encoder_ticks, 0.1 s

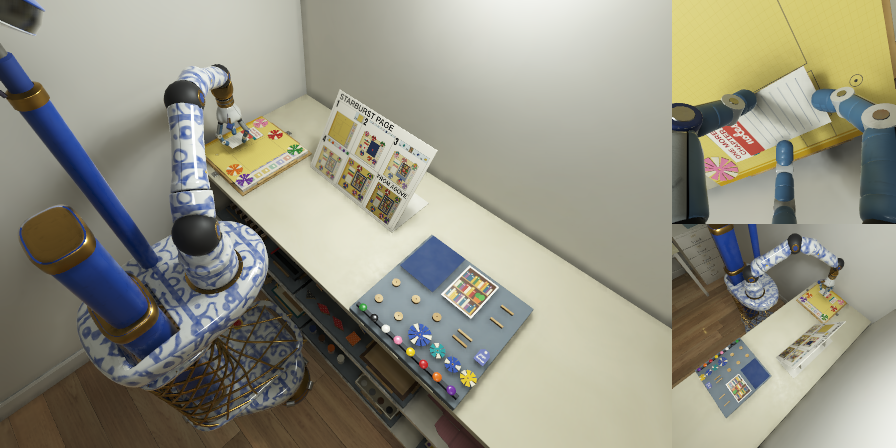R joints -55 51 -10 67 9 64 -75, 436 448 68, -1 -1 -100, -50 87 0, 57, tips 0 -36 146, 31 17 146, -32 20 146. Torso joints 487. Base. Camera -74 -631 983, 43 44 -79, 72 -70 0
1419,2625,1935,2805,2146,2776,1197,57,0,-36,146,31,17,146,-32,20,146,487,0,0,2048

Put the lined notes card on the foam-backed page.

1412,2651,1940,2756,2146,2794,1213,42,0,-31,145,27,16,145,-26,15,145,487,0,0,2048
